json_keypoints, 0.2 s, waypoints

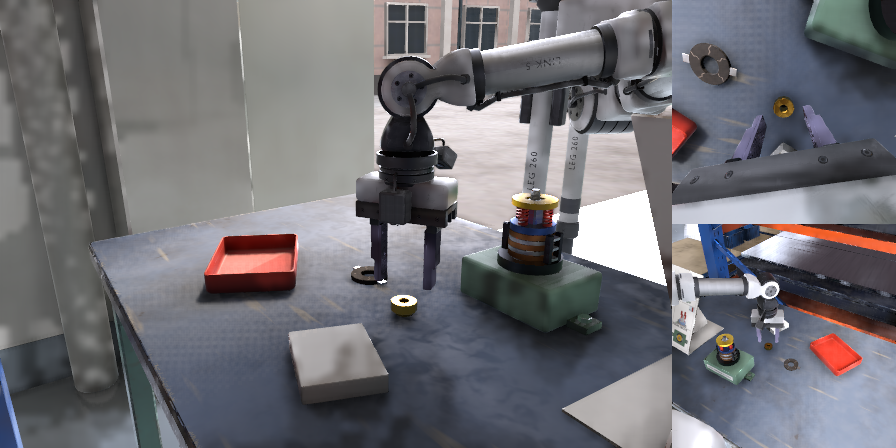R 757 -77 54, 1 0 -100, -21 98 0, 53. Base. Camera 1257 249 311, -72 -63 -30, -65 76 -3
{"arm": {"points": [756.0, -77.5, 174.2, 764.5, -112.9, 54.3, 748.9, -41.8, 54.2]}, "base": [0.0, 0.0, 0.000]}

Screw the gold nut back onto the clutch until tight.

{"arm": {"points": [755.5, -77.4, 160.0, 763.9, -112.8, 40.0, 748.3, -41.7, 40.0]}, "base": [0.1, 0.0, 0.000]}
